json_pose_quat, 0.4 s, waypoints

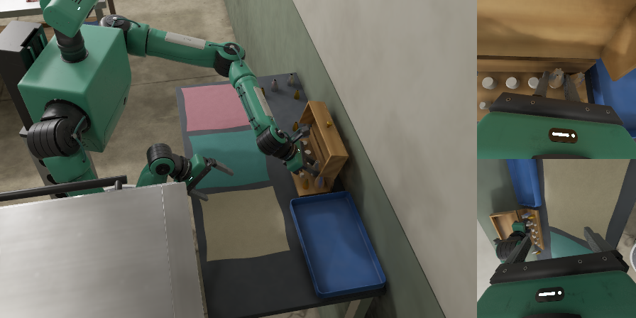R 528 -197 992, 68 24 -69, -60 -36 -72, 110. L 822 -8 911, 73 16 -66, 20 -98 -2, 30. Base. Camera 751 -1061 2126, -12 65 -75, 99 17 0
{"right": {"position": [0.528, -0.197, 0.992], "rotation": [0.304, -0.786, 0.478, -0.248], "gripper": 0.110}, "left": {"position": [0.822, -0.008, 0.911], "rotation": [0.050, -0.907, -0.087, -0.408], "gripper": 0.030}, "base": [0.000, 0.000, 0.000]}

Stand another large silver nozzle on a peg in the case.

{"left": {"position": [0.822, -0.006, 0.911], "gripper": 0.026}}
